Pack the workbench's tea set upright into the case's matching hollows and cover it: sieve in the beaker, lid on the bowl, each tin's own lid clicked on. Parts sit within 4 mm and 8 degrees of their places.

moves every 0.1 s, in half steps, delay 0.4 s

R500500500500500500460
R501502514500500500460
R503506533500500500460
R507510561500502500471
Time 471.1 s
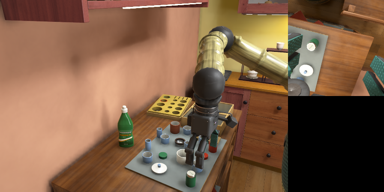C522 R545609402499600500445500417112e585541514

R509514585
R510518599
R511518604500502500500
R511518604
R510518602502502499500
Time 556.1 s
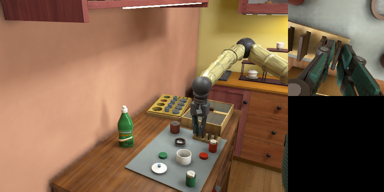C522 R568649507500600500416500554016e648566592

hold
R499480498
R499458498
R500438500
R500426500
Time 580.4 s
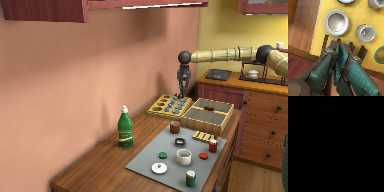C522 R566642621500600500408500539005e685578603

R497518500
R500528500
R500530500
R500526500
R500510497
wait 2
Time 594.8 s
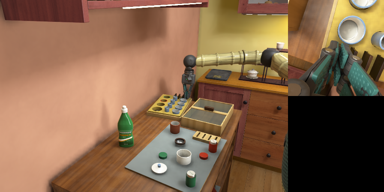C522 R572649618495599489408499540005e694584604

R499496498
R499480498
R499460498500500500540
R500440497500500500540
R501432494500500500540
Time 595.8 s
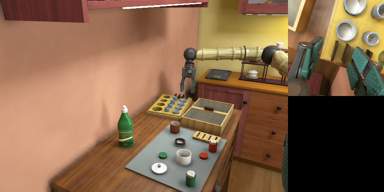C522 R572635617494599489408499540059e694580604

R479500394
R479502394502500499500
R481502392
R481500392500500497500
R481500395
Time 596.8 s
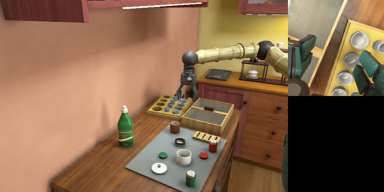C522 R562632566496600493408500540078e682572602

R479500394502500499500e431480478
R479502394502500499500e426484474
R479502394502500499500e422482470
R481502395502500499500e421482465
R481500392502500499500e422482463
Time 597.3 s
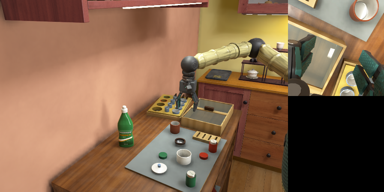C522 R557632540497600495408499540078e665567598

R481500392
R481502395502500499500
R481502395
R479500394
R481500395500500500500e423488441
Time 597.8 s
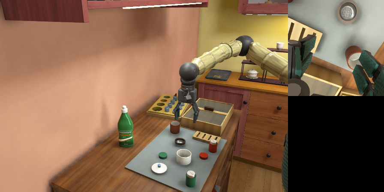C522 R551633507499600498408500540078e644562589

R481500395502500499500e422492437
R480502398e426492436
R483506408e436494439
R489520435e452506456
R492536461500500500500e466516473
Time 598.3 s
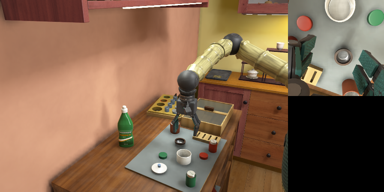C522 R546633478500600499408500540078e621557573

R496540482e479518486
R501534494e492518499
R502520499
hold
hold
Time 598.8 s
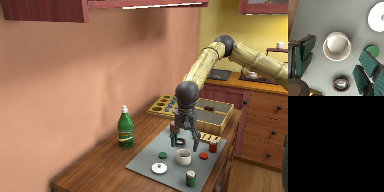C522 R542639460501600500408501540078e605557559

hold
R500508503
R497518505
R498530504
R500536500
R502526499
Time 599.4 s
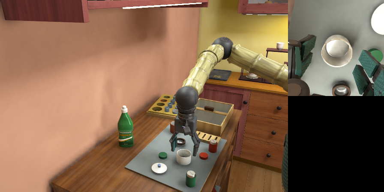C522 R542643459500600500408500540078e604559559

R500508500
hold
R500498500500500500476
hold
hold
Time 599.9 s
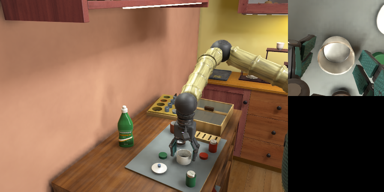C522 R542650460501600500408501540079e602563559

hold
hold
R500500500500500500495
hold
hold
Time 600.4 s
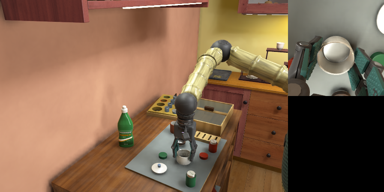C522 R542650460501600500408501540058e603563559

R500480500
R498458501
R498442507
R498440520500498500500
R492454547500494500500
R486472575500492500500
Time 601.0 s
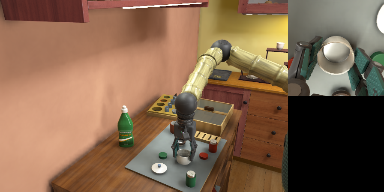C522 R542648460501600500408501540058e603562559

R482484596500490500500e547518552
R480488603500488500500e549518553
R481490605500486500500e550514547
R481488605501484502500
R481490605501482502500
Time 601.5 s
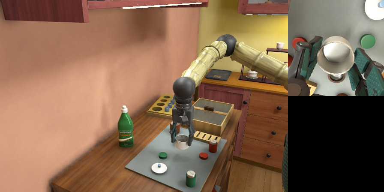C522 R540635470500600500407500536058e611557565

R481490605500482500500
R479494606502482499500
R481498607503482500500
R482500603501482502500
R481500605501482502500
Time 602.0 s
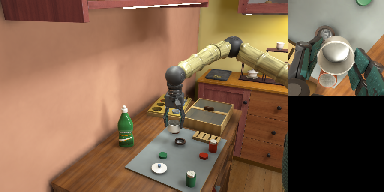C522 R535632499500600499403500522058e625561578

R481500605501482502500
R480500603500480500500e521522517
R480502603500482500500e517522515
R478504604501484502500e514518512
R481502605503484500500e509514508
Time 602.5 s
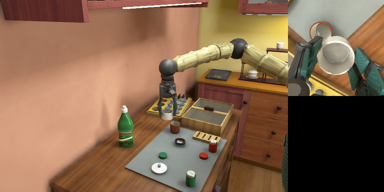C522 R529632529500600500400500505058e635566585

R482502603503486500500
R480502600501488502500
R481508592501490502500
R485522565
R491536537503498500500
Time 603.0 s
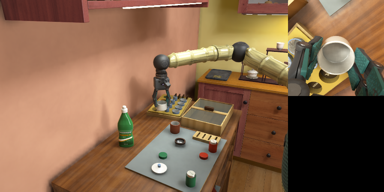C522 R524633559501600499401501488058e640571589

R497538515
R497534502
R499518498
R500504497
hold
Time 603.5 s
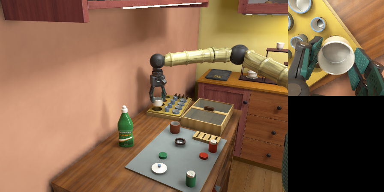C522 R520638580500600500402500480058e639576590

hold
R497502500
R497508502
R498518501
R500526500
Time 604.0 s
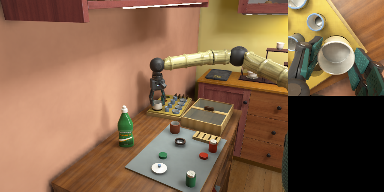C522 R520642581500600500402500480058e639577590

R499528498
R500522497
R502512499
hold
hold
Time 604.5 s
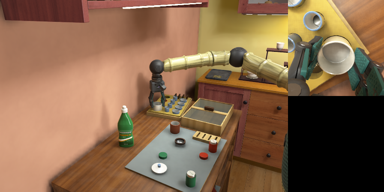C522 R520646581500600500402500480058e639579590

hold
R499500498500498500511
hold
hold
hold
R500488500
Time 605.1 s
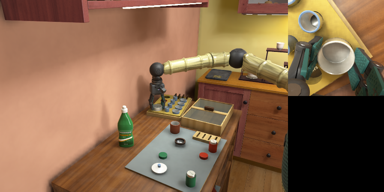C522 R520649581500600500402500480058e638581591

R500470500
R502450499500500500465
R500436497
R499432493
R498442481
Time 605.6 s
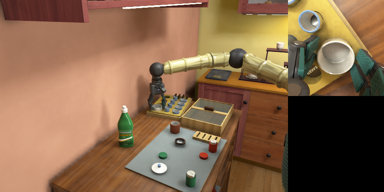C522 R520649581500600500402500479069e638580590

R498462458e496490495
R498482430e489492493
R498500410e484490490
R496502398e480492488
R495506394
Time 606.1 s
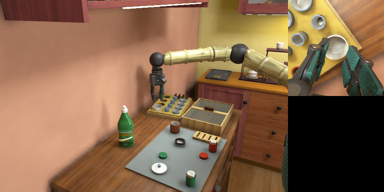C522 R520633579500600500402500479034e639573589

R495506394
R496506396
R497504393
R498504394
R496504396
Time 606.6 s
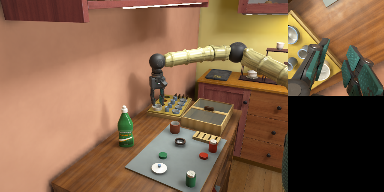C522 R519632555500600501402500479034e634571586

R496504396e460500473
R497506393
R495506394
R495504394
R498504394
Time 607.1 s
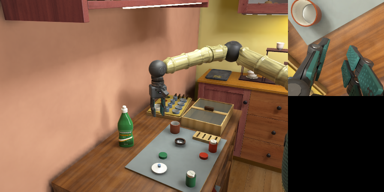C522 R518633526500600501402500479034e624568579

R498506394
R496506396
R495504394
R497504393e449502446
R498506394
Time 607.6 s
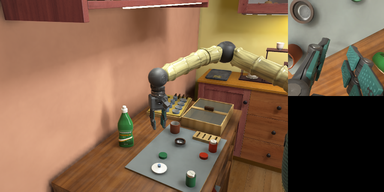C522 R516635497500600501402500479034e611566569

R498508397
R497506400
R497512416
R498526440
R498536466
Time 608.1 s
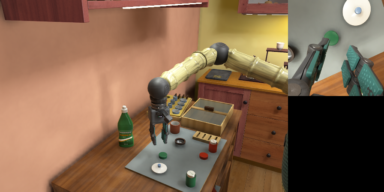C522 R515637467500600500402500479034e597565554

R500536487
R500526497
R502512499
hold
hold
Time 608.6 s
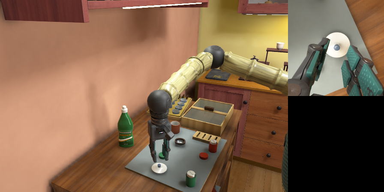C522 R515642447500600501402500479034e587567541

hold
R498506501
R498514504
R500526503
R500532500
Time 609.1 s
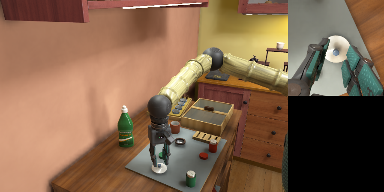C522 R515646447500600500402500479034e587569541

R500524500
hold
hold
R502498499500500500473
hold
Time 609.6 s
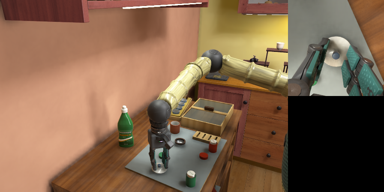C522 R515652447500600500402500479034e586571541

hold
hold
R500500500500500500497
hold
hold
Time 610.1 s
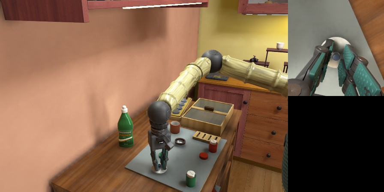C522 R515652447500600500402500479020e586572541

hold
R500478500
R500456500
R501444507
R501442520500502500500
R501458550
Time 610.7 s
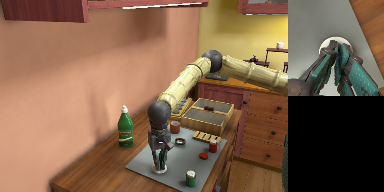C522 R515652447500600500402500479007e586572541

R503478577500502500500
R503490597500502500500e543504560
R504492604500504500500e549506565
R505492606e550506563
R503492607502504499500
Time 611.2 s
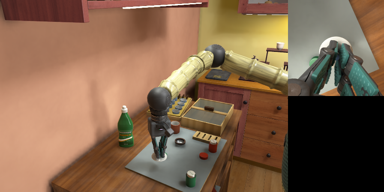C522 R515639453500600500402500480007e590565545

R505494606502504499500
R505492606500504500500
R503492607500506500500
R503492607
R504492604502504499500
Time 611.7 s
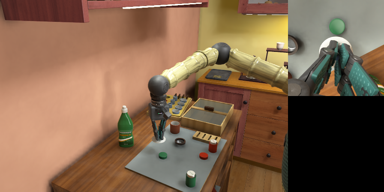C522 R516637481500600500401500483007e604566562

R503492607500506500500
R503492607500506500500
R505494606502504499500e543510532
R503492607503504500500e542512530
R502492606501506502500
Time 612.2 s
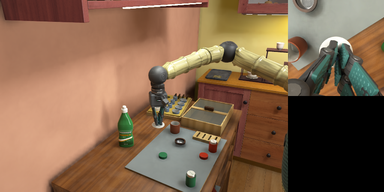C522 R517635511500600500401500487007e618567575

R504492604
R504494604502504499500
R505492606502504499500
R504492604500504500500
R504494602501504502500
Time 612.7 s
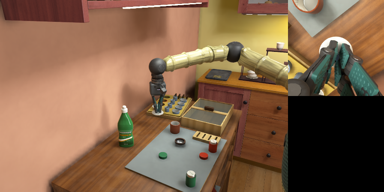C522 R518633541500600500400500493007e630570584

R502500590
R503516564
R501532540
R499538518
R500532503
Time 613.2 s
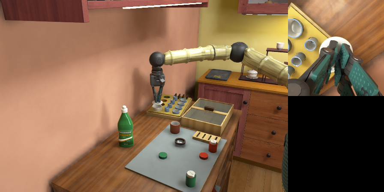C522 R519631571500600499400500496007e638571588

R500518497
R500504497500502500500
hold
hold
R500504500
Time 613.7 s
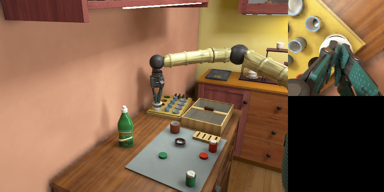C522 R520639581500600500400500496007e639575590

R498510501
R498516501
R500518500
hold
R502502499
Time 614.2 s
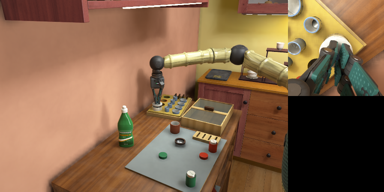C522 R520640581500600500400500497007e639575590

hold
hold
R499500498500500500515
hold
hold
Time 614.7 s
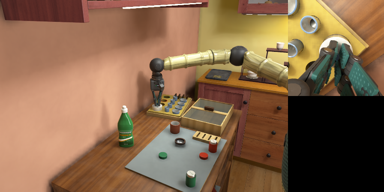C522 R520643582500600500400500497007e639577590

hold
R500496500
R500480500
R500462500500500500540
R500444497500500500540e500482497
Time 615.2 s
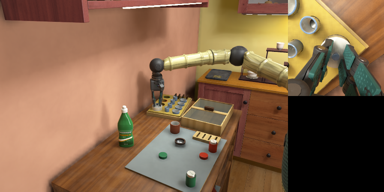C522 R520643581500600500400500497022e639577590

R502438493500500500534e500482497
R507448479e503478498
R513466462
R519484437
R525498416
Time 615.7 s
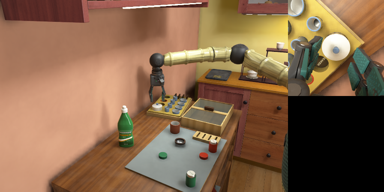C522 R520634581500600500400500497069e639574590

R531504404
R534506401
R534506401
R533504403
R531504401499500498500e491496495
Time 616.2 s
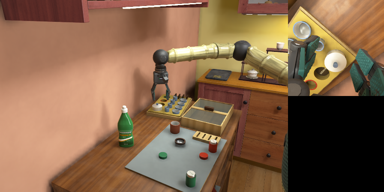C522 R525628565499600500400499497068e642569590

R531506401
R531508404
R527510412
R520522435
R513536462
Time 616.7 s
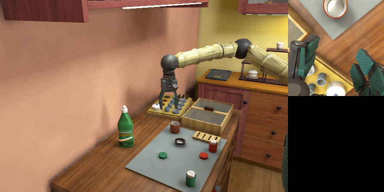C522 R534630538500600500400500497068e642566589

R506540482
R502532493
R499518498
hold
R500500500
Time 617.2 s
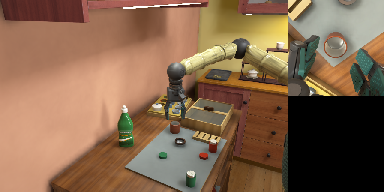C522 R539636521500600500400500497068e638566587

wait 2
R502506499
R503514500
R501524502e497518502
R500530500
R499530498
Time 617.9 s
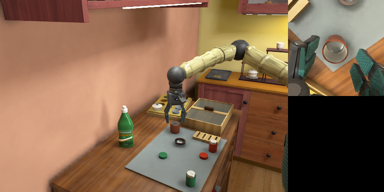C522 R539639520500600500400500497068e638568588

R499522498
R502512499
hold
hold
R500500500500500500476
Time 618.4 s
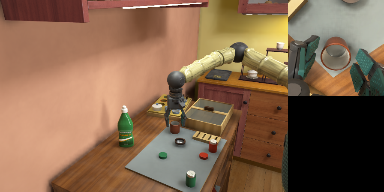C522 R540646521500600500400500497068e637571588

hold
hold
hold
hold
R499500498500500500494
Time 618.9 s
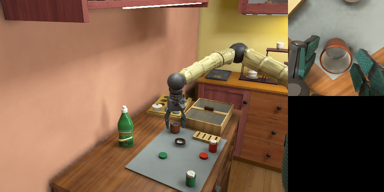C522 R540648521500600500400500497065e637572588

hold
hold
hold
R500478500
R500454500
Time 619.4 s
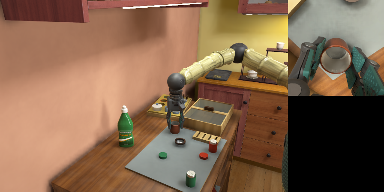C522 R540648521500600500400500497048e637572588

R499440508
R494440525
R491458556
R486476582502502499500e527504514
R482486599500504500500
R481488605500504500500
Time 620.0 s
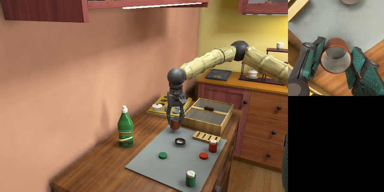C522 R540640521500600500400500497048e638568588

R482486606501504502500
R481486605503504500500
R481486607503504500500
R479488606501504502500
R481488607501504502500
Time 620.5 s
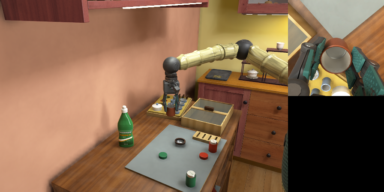C522 R536632544501600499400501499048e646568591

R481492605503504500500
R481502605503504500500e493516501
R481516599
R486534575501502502500
R490544549
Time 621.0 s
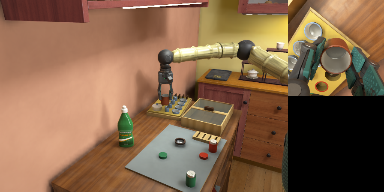C522 R531629574500600499400500503048e649569593

R495544522
R497536505
R499520498
hold
hold
